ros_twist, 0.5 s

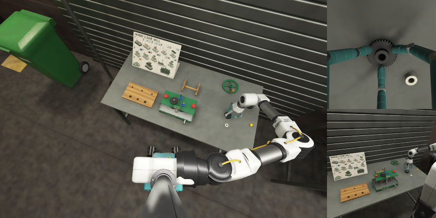R 432 -529 27, 0 0 -100, -100 3 0, 40, tips 0 -26 199, 23 13 200, -23 13 199. Base. Camera 33 -11 1150, 36 2 -93, 3 -100 -1

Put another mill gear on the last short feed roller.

twist: {linear: {x: 0.000, y: 0.001, z: -0.002}, angular: {x: 0.00, y: 0.00, z: 0.00}}
gripper: {position: 0.031}
thumb: {thumb_x: 0.000, thumb_y: 0.008, thumb_z: 0.000}
index: {index_x: -0.010, index_y: -0.006, index_z: 0.000}
middle: {middle_x: 0.008, middle_y: -0.006, middle_z: 0.000}
cmd_vel: {linear: {x: 0.000, y: 0.000}, angular: {z: 0.000}}
